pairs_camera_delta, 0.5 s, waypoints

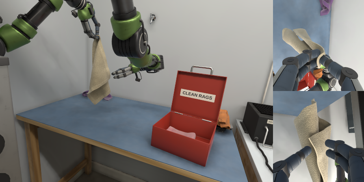R -117 -93 905, -92 34 -19, 29 27 -92, 28, tips 0 -23 146, 12 22 147, -12 22 147. L -207 -281 837, 24 75 62, 47 -65 59, 0, tips 0 7 146, 12 -4 147, -12 -6 148. Base. Camera 397, 7 -97 -25

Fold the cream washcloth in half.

R: position x=-34 y=+11 z=-10 rotation rx=-0.1 ry=-0.1 rz=+0.1 grip=+1 thumb thumb_x=+0 thumb_y=+0 thumb_z=+0 index index_x=+0 index_y=+0 index_z=+0 middle middle_x=+0 middle_y=+0 middle_z=+0 | L: position x=+0 y=+0 z=+0 thumb thumb_x=+0 thumb_y=-27 thumb_z=-17 index index_x=+0 index_y=+20 index_z=-11 middle middle_x=+0 middle_y=+23 middle_z=-12 | base forward=+0 left=+0 turn_left=+0.0
